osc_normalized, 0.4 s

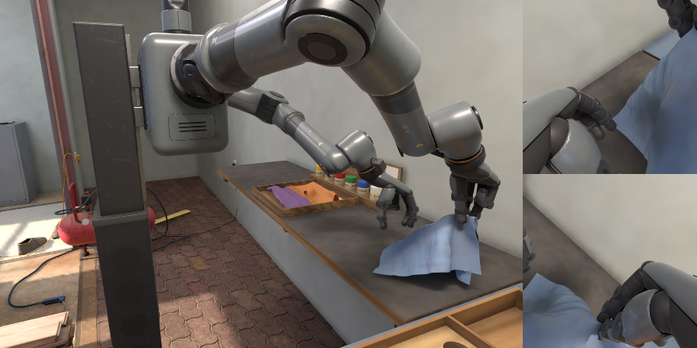R 549 -394 960, -1 0 -100, 99 11 -1, 0, tips 15 40 125, 24 54 125, 6 53 126, -14 43 56. L 525 -240 890, -5 -17 -98, -99 9 4, 55, tips 16 -11 123, 27 -82 125, 6 -82 124, -13 -40 66. Base. Camera -77 -822 1218, 36 90 -25, 93 -38 -1

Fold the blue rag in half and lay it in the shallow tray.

[0.000, 0.000, 0.000, 0.000, 0.000, 0.000, 1.00, 0.000, 0.000, 0.000, 0.000, 0.000, 0.000, 0.000, 0.000, 0.000, 0.000, 0.000, 0.000, 0.008, -0.072, -0.040, -0.239, 0.226, 0.164, -0.29, 0.000, 0.000, 0.000, 0.000, 0.000, 0.000, 0.000, 0.000, 0.000, 0.000, 0.000, 0.000, 0.000, 0.000, 0.000]
